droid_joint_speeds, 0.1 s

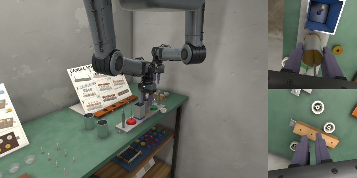R joints -14 -6 22 103 -6 -88 28, 322 -357 132, 0 0 -100, 71 71 0, 16. L joints 6 -5 -68 72 -16 -79 4, 200 -141 81, 0 0 -100, 98 18 0, 40. Torso joints 727. Base. Camera -459 534 521, 71 -61 -35, -66 -75 0

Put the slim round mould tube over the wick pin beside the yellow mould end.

[0.00, 0.00, 0.00, 0.00, 0.00, 0.00, 0.00, 0.83, 0.01, 0.01, -0.02, 0.01, -0.03, -0.01, -0.04, 0.47, 0.000, 0.000, 0.000, 0.00]
